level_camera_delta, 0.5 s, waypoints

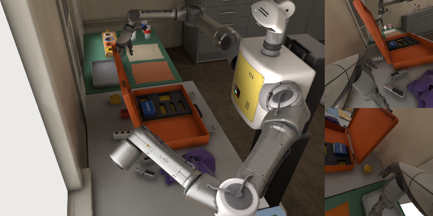R -211 759 1435, 0 100 0, -56 0 -83, 104, tips 9 -10 133, 26 112 135, 6 113 135, -10 44 72. L -96 809 710, 26 95 20, 47 6 -88, 73, tips 9 10 133, 17 -112 134, 6 -47 80, -11 -43 71. Base. Camera 938, 0 62 79, 100 0 0

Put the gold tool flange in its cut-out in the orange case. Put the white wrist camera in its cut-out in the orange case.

R500516500t500500500i500500500m500500500r500500499 L500516500500500500501t500500500i500500501m500500501r500500500
